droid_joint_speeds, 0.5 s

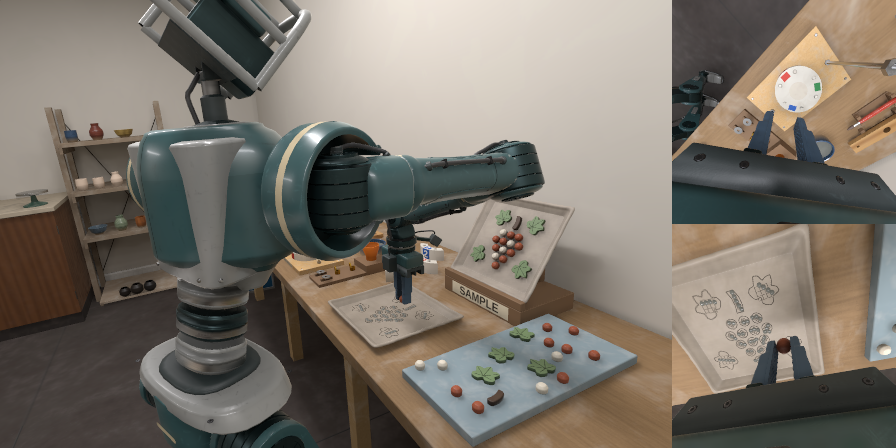R joints 88 26 -113 102 -96 67 -78, 413 -82 85, -1 0 -100, -41 -91 0, 19. L joints 88 43 -84 40 86 -92 97, 591 460 223, 1 -1 -100, 99 17 1, 30. Torso joints 431. Base. Camera -327 -569 528, 70 66 -27, 66 -75 -8

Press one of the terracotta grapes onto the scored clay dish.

[-0.15, -0.48, 0.04, -0.20, -0.08, 0.02, 0.33, 0.85, 0.00, 0.00, 0.00, 0.00, 0.00, 0.00, 0.00, 0.73, 0.000, 0.000, 0.000, 0.000]
